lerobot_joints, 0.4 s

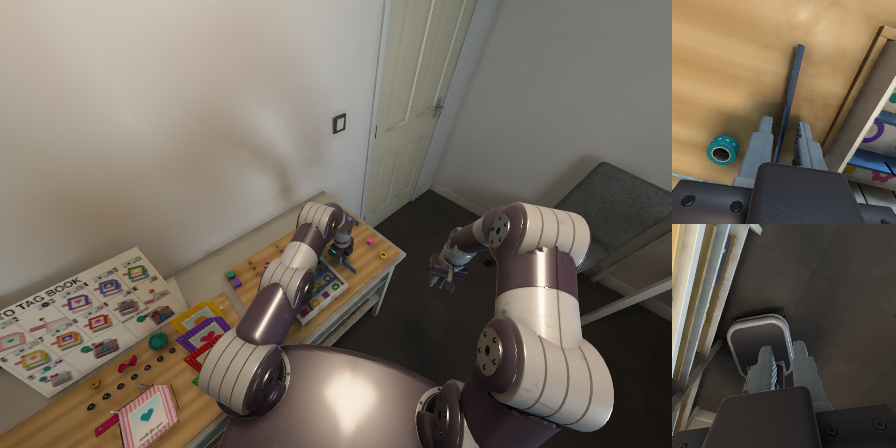R joints 6 22 37 90 1 31 -7, 443 -230 1021, 0 0 -100, 0 -100 0, 20. L joints -9 86 -18 77 0 35 -111, 561 110 874, 0 0 -100, -86 50 0, 24. Torso joints 837. Base. Camera 21 16 1712, 65 14 -74, 21 -98 0
{"right_j1.pos": 6.4, "right_j2.pos": 21.8, "right_j3.pos": 37.0, "right_j4.pos": 90.2, "right_j5.pos": 0.6, "right_j6.pos": 30.6, "right_j7.pos": -6.9, "right_grip.pos": 21, "left_j1.pos": -8.9, "left_j2.pos": 85.8, "left_j3.pos": -17.8, "left_j4.pos": 76.6, "left_j5.pos": 0.2, "left_j6.pos": 35.1, "left_j7.pos": -111.5, "left_grip.pos": 25, "t1.pos": 837.4, "forward.pos": 0.0, "left.pos": 0.0, "turn_left.pos": 0.0}

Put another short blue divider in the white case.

{"right_j1.pos": 6.4, "right_j2.pos": 21.8, "right_j3.pos": 37.0, "right_j4.pos": 90.2, "right_j5.pos": 0.6, "right_j6.pos": 30.6, "right_j7.pos": -6.9, "right_grip.pos": 21, "left_j1.pos": -8.9, "left_j2.pos": 86.5, "left_j3.pos": -17.5, "left_j4.pos": 75.9, "left_j5.pos": 0.2, "left_j6.pos": 34.5, "left_j7.pos": -111.4, "left_grip.pos": 25, "t1.pos": 837.4, "forward.pos": 0.0, "left.pos": 0.0, "turn_left.pos": 0.0}
